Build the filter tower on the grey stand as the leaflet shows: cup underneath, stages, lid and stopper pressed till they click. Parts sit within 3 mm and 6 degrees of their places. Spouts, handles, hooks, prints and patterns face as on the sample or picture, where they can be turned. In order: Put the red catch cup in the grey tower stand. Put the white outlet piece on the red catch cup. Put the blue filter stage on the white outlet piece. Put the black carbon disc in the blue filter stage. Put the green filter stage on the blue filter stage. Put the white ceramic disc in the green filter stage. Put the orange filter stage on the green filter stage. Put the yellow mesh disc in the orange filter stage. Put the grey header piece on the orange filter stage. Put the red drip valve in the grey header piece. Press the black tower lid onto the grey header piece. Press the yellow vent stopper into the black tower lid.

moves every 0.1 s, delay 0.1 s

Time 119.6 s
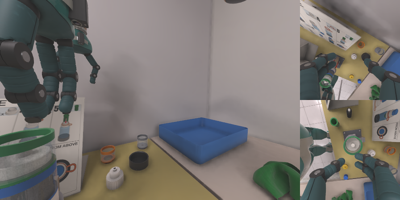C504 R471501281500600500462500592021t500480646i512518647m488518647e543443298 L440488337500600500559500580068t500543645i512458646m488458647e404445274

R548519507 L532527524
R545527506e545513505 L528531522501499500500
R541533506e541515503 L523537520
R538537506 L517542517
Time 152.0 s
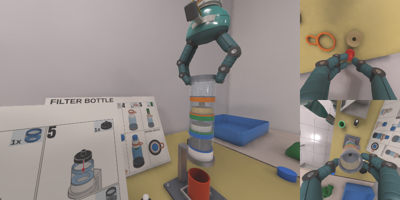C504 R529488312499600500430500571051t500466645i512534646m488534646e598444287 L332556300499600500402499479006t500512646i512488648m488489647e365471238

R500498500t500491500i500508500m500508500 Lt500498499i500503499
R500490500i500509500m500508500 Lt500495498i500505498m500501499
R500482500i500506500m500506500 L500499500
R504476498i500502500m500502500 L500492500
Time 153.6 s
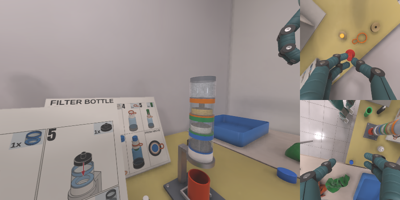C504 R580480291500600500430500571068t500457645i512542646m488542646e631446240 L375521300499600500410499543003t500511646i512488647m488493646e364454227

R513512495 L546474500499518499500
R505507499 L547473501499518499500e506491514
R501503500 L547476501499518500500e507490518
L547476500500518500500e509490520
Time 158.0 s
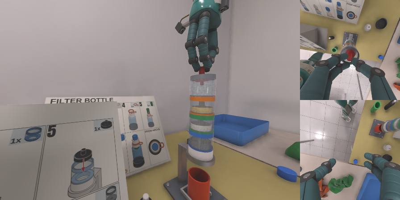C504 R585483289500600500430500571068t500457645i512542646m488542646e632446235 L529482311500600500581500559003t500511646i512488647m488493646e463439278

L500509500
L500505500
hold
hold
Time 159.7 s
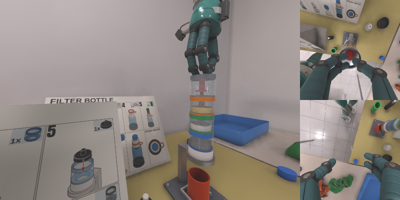C504 R585483289500600500430500571068t500457645i512542646m488542646e632446235 L529486311500600500581500559008t500515645i512486647m488492645e462440278

Li500496501m500495502
L500499500t500506501i500492501m500489502
L499492499500499500500t500516500i500482500m500477501
L496484497500498500500t500528500i500471499m500465500
L482481492500492500500t500538498i500462497m500457497
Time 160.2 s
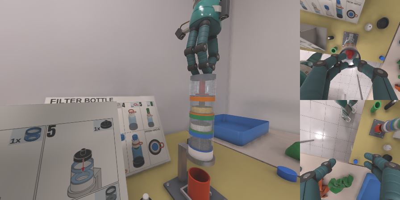C504 R585483289500600500430500571068t500457645i512542646m488542646e632446235 L529483310500600500580500560026t500522645i512477647m488480646e462438278

L467483487500486500500t500521499i500482499m500477499
L457487486499483500500t500506500i500496500m500494500
L453491488499482500500t500496501i500505501m500506501
L451495490499482500500i500505501
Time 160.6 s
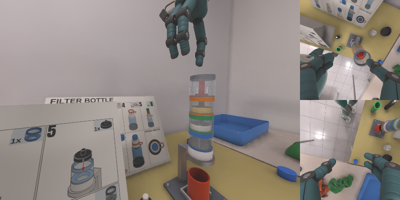C504 R585483289500600500430500571068t500457645i512542646m488542646e632446235 L514476305500600500566500575077t500547645i512454646m488452646e442433278

L451497491499482500500
L450499492499481500500t500499500
L450500493500481500500e453495487
R500500500 L450501493499482501500
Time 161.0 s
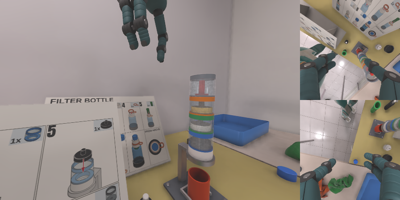C504 R585483289500600500430500571068t500457645i512542646m488542646e632446235 L491475301501600501542499591070t500544646i512457647m488457646e420431274

L450502493499482501500
L450503493499482500500
L451504492500482500500
L451505491500482500500
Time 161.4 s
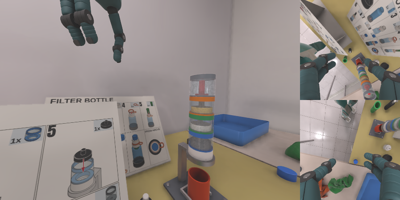C504 R586483289500600500430500571068t500457645i512542646m488542646e632446235 L469476297500600500515500599069t500544645i512457647m488457646e400432265

L451506490499482500500
L452507489499482501500e464503468
L452508489500482501500
L452508488500482500500
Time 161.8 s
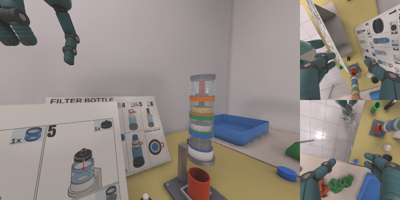C504 R586483289500600500430500571068t500457645i512542646m488542646e632446235 L448480293500600500487500599069t500544645i512457647m488457646e383434251

L452510487499481500500
L453510486499482500500
L453511485500482500500
L454511484500482501500
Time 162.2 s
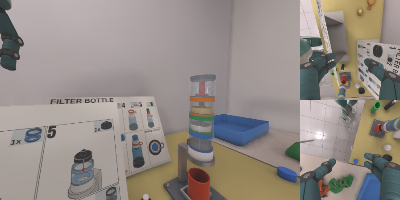C504 R586484289500600500430500571068t500457645i512542646m488542646e632446235 L426484286501600500459500591069t500544645i512457647m488457646e371440234

L454512484500482501500
L454513484500482500500
L455514483499482500500
L455514483499481500500
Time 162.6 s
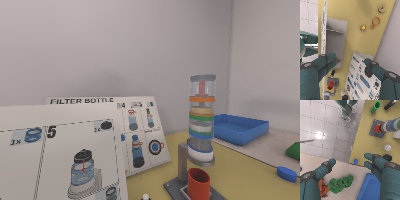C504 R586484289500600500430500571068t500457645i512542646m488542646e632446235 L406490279500600501435500576069t500544645i512457647m488457646e364445215

L455515482500481500500
L456515482500482501500
L456515481500482501500
L457516480500482500500e501509467
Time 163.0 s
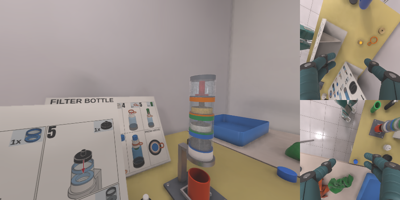C504 R586484289500600500430500571068t500457645i512542646m488542646e632446235 L386496271500600500416500555069t500544645i512457647m488457646e364447198

L458517480500482500500e502509470
L458518480500482500500e504505472
L458519477500482501500
L461520476500482501500
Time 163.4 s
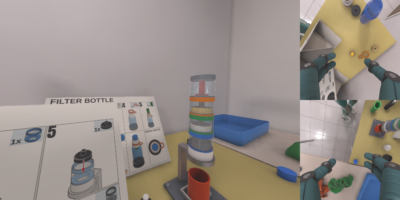C504 R586483289500600500430500571068t500457645i512542646m488542646e632446235 L367504261501600500404501529069t500544645i512457647m488457646e365450185

L463521475500481500500
L468522474500483500500
L473522474500484501500e506504483
L482517480500488501500
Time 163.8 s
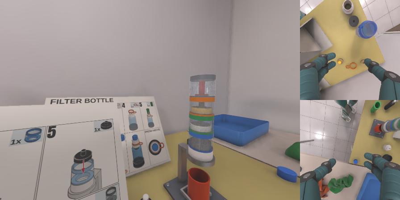C504 R586483289500600500430500571068t500457645i512542646m488542646e632446235 L352514250500600500400500502069t500544645i512457647m488457646e368451176

L491512487500493500500
L496506493
L499502498500499500500
hold
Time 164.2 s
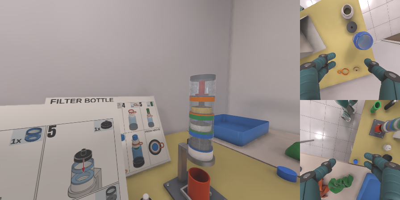C504 R586483289500600500430500571068t500457645i512542646m488542646e632446235 L348518245500600500400500493069t500544645i512457647m488457646e369451173

hold
B500500501
B502496511
B505489528
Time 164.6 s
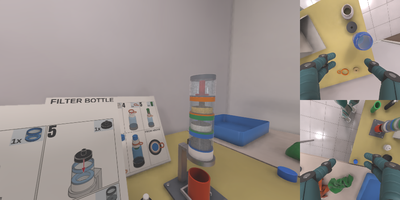C504 R586483289500600500430500571068t500457645i512542646m488542646e633446236 L348518245500600500400500493069t500544645i512457647m488457646e370451174

L502499501 B507483544
B508480551
B508481548
B506486537
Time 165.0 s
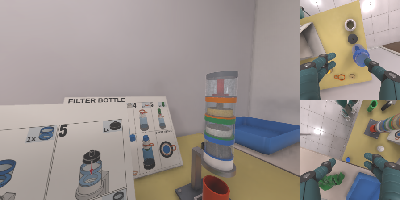C504 R586483289500600500430500571068t500457645i512542646m488542646e632446235 L348517245500600500400500492069t500544645i512457647m488457646e369451173

L498501500 B503494518
hold
hold
hold
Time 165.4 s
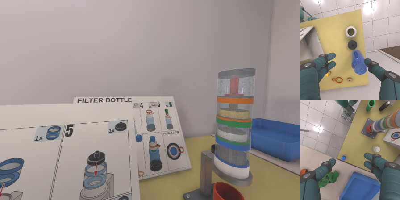C504 R586483289500600500430500571068t500457645i512542646m488542646e633446235 L348518245500600500400500493069t500544645i512457647m488457646e370451173

hold
hold
hold
hold
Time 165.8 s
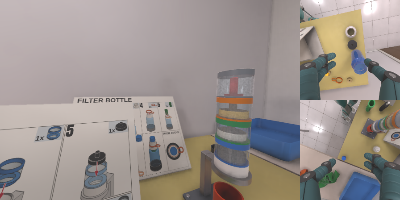C504 R586483289500600500430500571068t500457645i512542646m488542646e632446235 L348518245500600500400500492069t500544645i512457647m488457646e369451173

L499509498501497500500
L498519497502493501500
L497527495503489501500
L497533495503486501500
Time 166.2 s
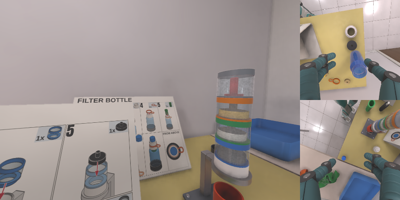C504 R586483289500600500430500571068t500457645i512542646m488542646e632446235 L347525244499600503401500483069t500544645i512457647m488457646e370451172

L496536496504485502500e500503499
L496538498504486502500e498504502
L496541500503491501500e494502511
L496542501e491501519
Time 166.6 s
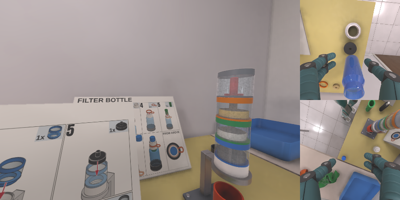C504 R586483289500600500430500571068t500457645i512542646m488542646e632446235 L346542243496600508407499464069t500544645i512457647m488457646e369452175

L497534502500499501500e492502519
L498524503
L499512502
hold
